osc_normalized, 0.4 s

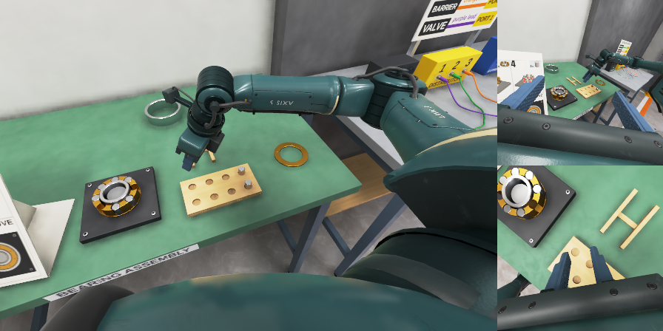R 491 -126 101, 30 26 -92, 65 -76 0, 32. L 288 317 309, 56 -83 -7, -83 -56 3, 110. Base. Head -31 48. Camera 97 -41 496, 57 -35 -74, -52 -85 0

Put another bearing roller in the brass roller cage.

[-0.139, -0.538, -0.105, 0.008, -0.011, -0.160, 0.41, 0.000, 0.000, 0.000, 0.000, 0.000, 0.000, -1.00, 0.000, 0.000, 0.000, 0.000, 0.000]
